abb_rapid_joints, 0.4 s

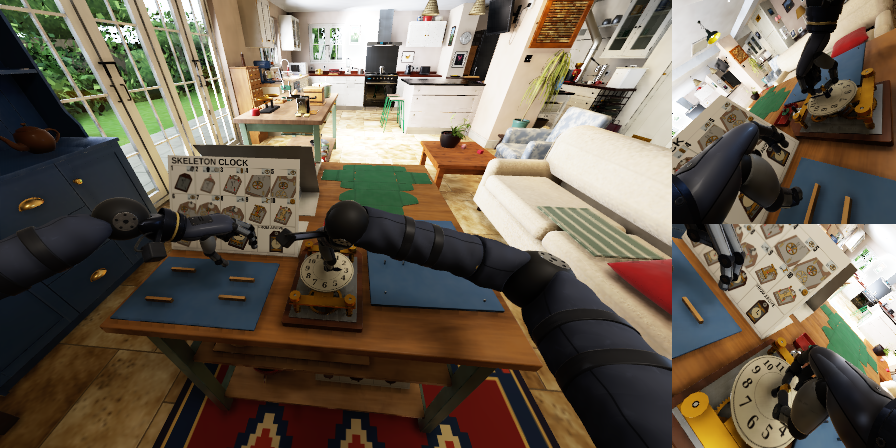R joints 79 15 -76 103 48 -87 63, 526 54 99, 0 0 -100, 95 32 0, 2, tips 18 34 106, 18 57 108, 7 45 63, -10 43 56, -22 41 51. L joints 81 78 -79 112 104 -42 -19, 518 270 129, 18 -19 -97, -67 70 -26, 60, tips 15 -9 124, 24 -84 125, 6 -84 125, -10 -40 66, -22 -39 59. Torso joints 578. Base. Camera 137 6 512, 80 5 -60, 6 -100 0
T_ROB_R: MoveAbsJ [78.7,15.3,-75.9,103.0,48.3,-87.0,63.5], vmax, fine, tool0;
T_ROB_R: g_MoveTo 2.1;
T_ROB_R: Set_thumb [17.7,34.0,106.2];
T_ROB_R: Set_index [18.4,56.9,107.9];
T_ROB_R: Set_middle [6.8,45.2,62.9];
T_ROB_R: Set_ring [-10.1,43.1,55.8];
T_ROB_R: Set_little [-21.7,41.4,51.3];
T_ROB_L: MoveAbsJ [81.3,78.3,-79.3,112.0,104.3,-42.3,-19.2], vmax, fine, tool0;
T_ROB_L: g_MoveTo 59.9;
T_ROB_L: Set_thumb [15.0,-9.5,124.3];
T_ROB_L: Set_index [23.8,-84.3,125.3];
T_ROB_L: Set_middle [6.2,-84.4,125.3];
T_ROB_L: Set_ring [-9.8,-39.9,65.8];
T_ROB_L: Set_little [-21.5,-39.3,59.5];
Set_torso [578.2];
Set_base [0.0,0.0,0.0];

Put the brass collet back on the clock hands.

T_ROB_R: MoveAbsJ [78.4,15.4,-76.1,103.2,47.9,-86.9,63.7], vmax, fine, tool0;
T_ROB_R: g_MoveTo 0.0;
T_ROB_R: Set_thumb [17.8,40.8,102.9];
T_ROB_R: Set_index [19.5,50.0,104.3];
T_ROB_R: Set_middle [6.8,44.4,62.5];
T_ROB_R: Set_ring [-10.2,43.4,55.5];
T_ROB_R: Set_little [-21.0,40.5,52.1];
T_ROB_L: g_MoveTo 59.8;
T_ROB_L: Set_thumb [15.0,-9.2,124.2];
T_ROB_L: Set_index [23.8,-84.6,125.3];
T_ROB_L: Set_middle [6.2,-84.7,125.3];
T_ROB_L: Set_ring [-9.8,-40.5,65.2];
T_ROB_L: Set_little [-21.3,-39.3,59.5];
